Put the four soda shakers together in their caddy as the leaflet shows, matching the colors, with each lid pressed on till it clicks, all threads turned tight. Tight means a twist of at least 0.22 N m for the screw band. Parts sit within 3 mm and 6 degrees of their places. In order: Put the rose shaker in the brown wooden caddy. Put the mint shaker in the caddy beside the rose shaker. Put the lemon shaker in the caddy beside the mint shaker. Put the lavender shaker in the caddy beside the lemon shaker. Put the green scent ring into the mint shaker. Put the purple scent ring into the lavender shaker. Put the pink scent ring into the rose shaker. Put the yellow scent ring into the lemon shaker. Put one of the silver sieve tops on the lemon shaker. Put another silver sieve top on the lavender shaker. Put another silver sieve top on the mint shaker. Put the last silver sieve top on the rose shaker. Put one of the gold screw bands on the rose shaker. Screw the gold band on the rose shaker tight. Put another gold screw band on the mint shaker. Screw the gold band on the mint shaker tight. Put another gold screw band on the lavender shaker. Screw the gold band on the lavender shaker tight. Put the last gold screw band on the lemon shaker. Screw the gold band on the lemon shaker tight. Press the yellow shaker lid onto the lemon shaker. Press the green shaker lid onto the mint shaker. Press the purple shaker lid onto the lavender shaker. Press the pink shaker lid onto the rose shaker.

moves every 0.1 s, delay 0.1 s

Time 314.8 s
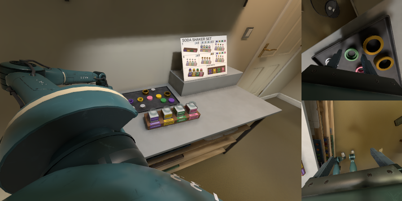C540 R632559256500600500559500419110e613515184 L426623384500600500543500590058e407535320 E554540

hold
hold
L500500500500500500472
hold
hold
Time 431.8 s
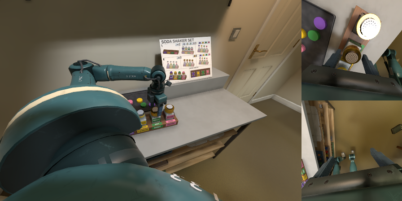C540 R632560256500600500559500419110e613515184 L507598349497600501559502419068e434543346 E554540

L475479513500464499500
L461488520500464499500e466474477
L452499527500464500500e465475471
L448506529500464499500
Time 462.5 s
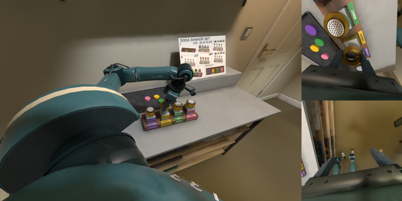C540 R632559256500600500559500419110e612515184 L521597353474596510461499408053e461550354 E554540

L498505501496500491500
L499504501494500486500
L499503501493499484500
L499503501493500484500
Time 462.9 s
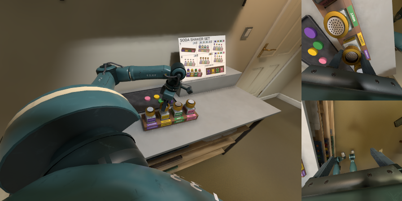C540 R632559256500600500559500419110e612515184 L520598353489599503461499408053e450549352 E554540

L499503500494500484500
L500502500495500486500
L502501500497500491500
L503500499499500497500
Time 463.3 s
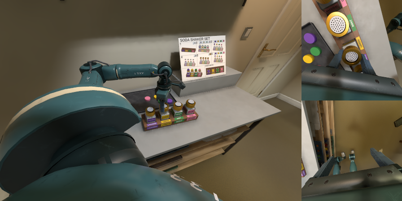C540 R632559256500600500559500419110e613515184 L520600353511599494461499408053e440545349 E554540

L503501499500500502500
L503502500502500504500
L501502500503500506500
L501502500503500507500
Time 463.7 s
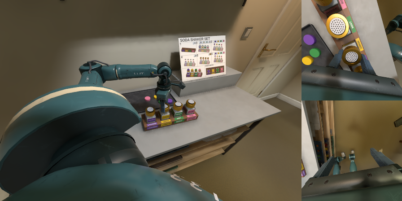C540 R632559256500600500559500419110e612515184 L521600353507600496461499408053e443547350 E554540

L499502500503500507500
L498501501502500505500
L499500501501500502500
hold
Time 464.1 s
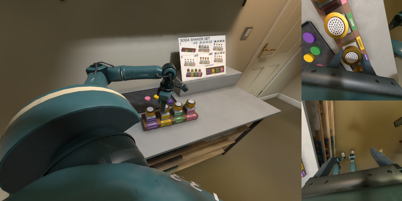C540 R632559256500600500559500419110e612515184 L521601353499600499461499408053e447548351 E554540

hold
L499500500500523501500
L499501500500547501500
L500501500500555501500
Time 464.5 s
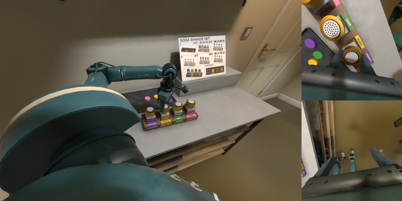C540 R632559256500600500559500419110e612515184 L521601353499600499432499427053e447548351 E554540

L499501500500555501500
L499501501499556501500
L499501501500555500500
L499501500500555500500e501498500
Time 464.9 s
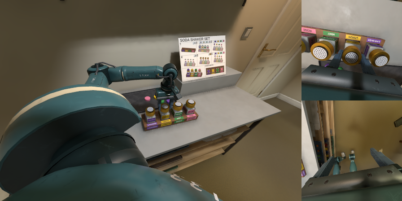C540 R632559256500600500559500419110e612515184 L521601353498600500400498503053e447549351 E554540

L500501500500555501500
L500501500500555501500
L499501500499555501500
L499501500499555500500
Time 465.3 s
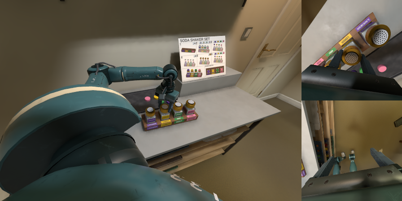C540 R632559256500600500559500419110e612515184 L521602353498600501436498576053e447549351 E554540

L499501500499556500500
L500501500500555501500
L500501500500555501500e501497501
L499501500499555501500
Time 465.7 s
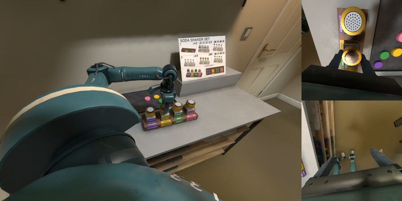C540 R632559256500600500559500419110e612515184 L521601353498600502515499599053e447548351 E554540

L499501500499555500500
L499501500499555500500
L500501500499556501500
L500501500499556501500
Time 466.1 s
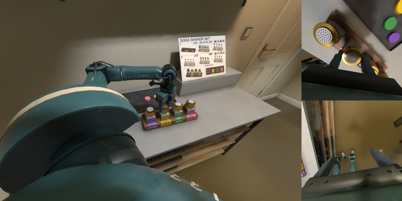C540 R632559256500600500559500419110e612515184 L521601353499600501584500554053e446548351 E554540

L500501501499555501500
L499501501499555501500
L499501500499555501500
L499501500499555501500
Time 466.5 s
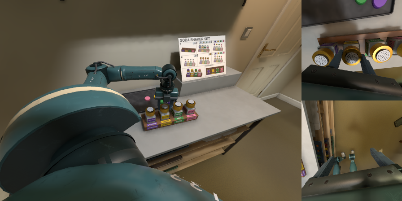C540 R632559256500600500559500419110e612515184 L521602353500600501596500473053e446548351 E554540

L499501501499555501500e501496501
L499501501499555501500
L499501501500552501500
L499501501500532501500
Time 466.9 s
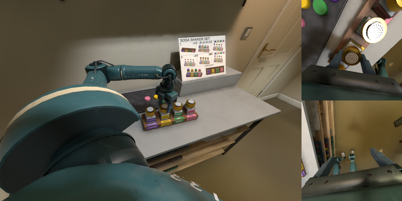C540 R632559256500600500559500419110e612515184 L521602353500600500545500411053e446547351 E554540

L499501501500510501500
hold
hold
L500501501500500501511
hold
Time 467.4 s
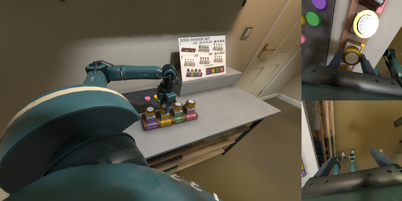C540 R632559256500600500559500419110e612515184 L521602353499600499536500407053e446547351 E554540

hold
hold
L500499499501487500500
L500499500501465500500
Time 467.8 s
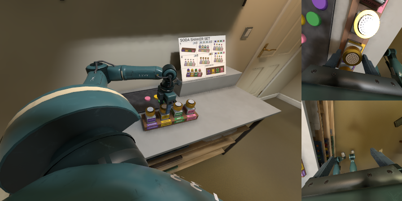C540 R632559256500600500559500419110e612515184 L521602353499600499539500408064e447547351 E554540

L500500500501451500500
L500500500501447500500
L500500500500446500500
L500500500500446500500
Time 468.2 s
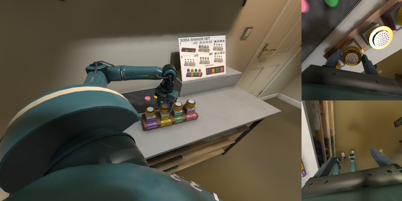C540 R632559256500600500559500419110e612515184 L521602353499600501590501457064e446547351 E554540

L500500500501446500500
L500500500501446500500
L500500500500446500500
L500500500500446500500e501499500
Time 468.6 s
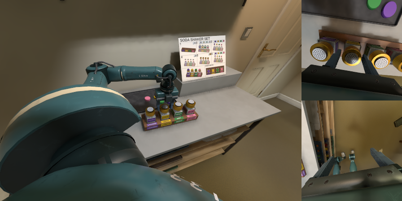C540 R632559256500600500559500419110e612515184 L521602353499600501592501538064e446548351 E554540

L500500500501446501500
L500500500501446501500
L500500500501446500500
L500500500501447500500
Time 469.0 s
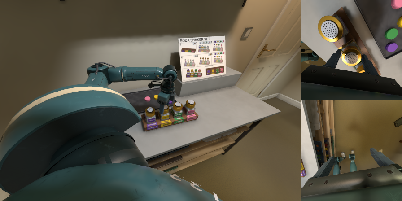C540 R632560256500600500559500419110e612515184 L521602353498600501534500594064e447549351 E554540

L500500500501446500500
L500500500501446500500e500496501
L500500500500446500500
L500499500501446499500
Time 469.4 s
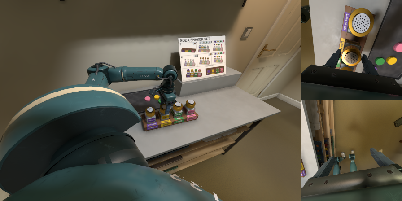C540 R632559256500600500559500419110e612515184 L521602353498600501454498589064e447547351 E554540

L500500500501446500500
L500500500501446500500
L500501500500446500500
L500501500500446500500
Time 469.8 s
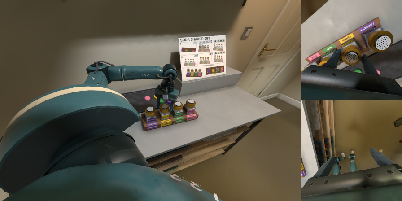C540 R632559256500600500559500419110e612515184 L521601353498600501403498526064e447548351 E554540

L500500500501458500476
L500499500501480500500
L500500500
hold
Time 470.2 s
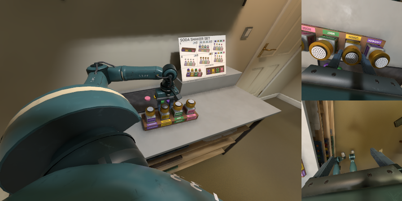C540 R632559256500600500559500419110e612515184 L521601353498600501403499478053e447548351 E554540

L500500500500513500500
L500500500499535500500
L500500500499549500500
L500500500499553500500
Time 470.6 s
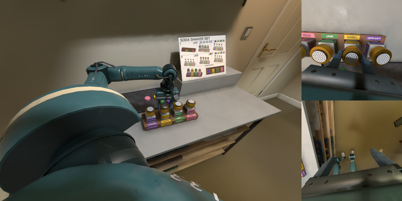C540 R632559256500600500559500419110e612515184 L521601353499600500401498512053e447548351 E554540

L500500500499554500500
L500500500499554500500
L500500500499554501500e501496501
L499500500499555501500
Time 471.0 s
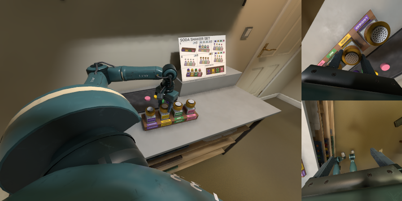C540 R632559256500600500559500419110e612515184 L521602353499600501441499581053e447548351 E554540

L499500500499554500500
L499500500499553500500
L499500500500555501500
L499500500500555501500
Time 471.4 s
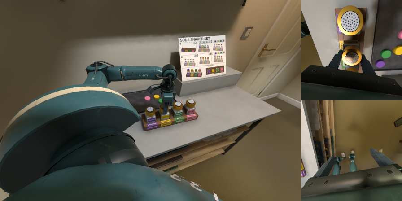C540 R632559256500600500559500419110e612515184 L521602353499600500520500598053e447548351 E554540

L500500500499554500500
L500500500499554500500
L499500500499554501500
L499500500499554501500
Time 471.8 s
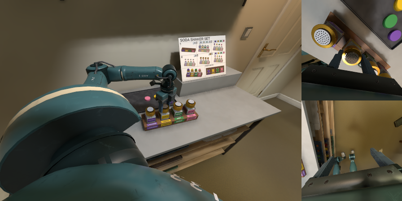C540 R632559256500600500559500419110e612515184 L521602353499600501586500551053e447548351 E554540

L499500500499554501500
L499501500499554501500
L499501500500554501500e503496501
L499500500500554501500
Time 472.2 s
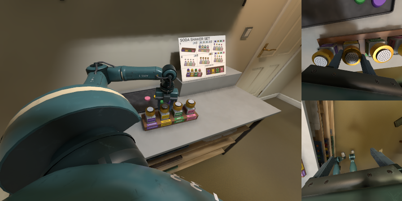C540 R632559256500600500559500419110e612515184 L521602353499600500596501471053e447547351 E554540

L499500501499554501500
L499500501499554501500
L499500501500543501500
L499500500501522501500
